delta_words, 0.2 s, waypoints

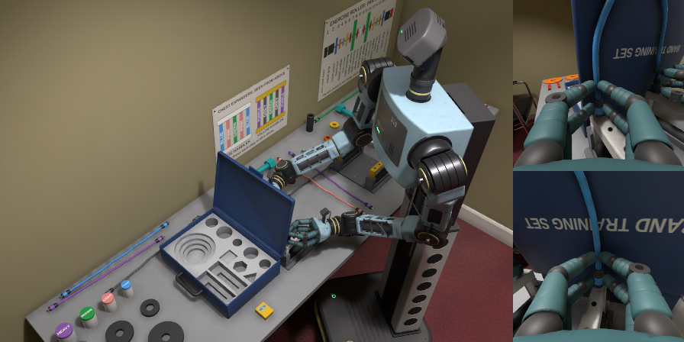R -13 1309 1198, -52 4 -85, -85 0 52, 2, tips 19 -9 132, 19 9 132, -19 12 130, -19 -12 130. L 108 1307 1086, -96 -5 -29, -29 6 95, 1, tips 19 6 132, 19 -11 132, -19 -11 131, -19 13 130. Base. Camera 1447, 0 68 73, 100 0 0

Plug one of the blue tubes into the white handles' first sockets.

R right 1 down 10 away 1 tipaway 1 tipright 1 close 2t500529482i500461470m500464475r500535476 L down 9 near 1 tipright 1 close 1t500472481i500541470m500537474r500463475 B500500500
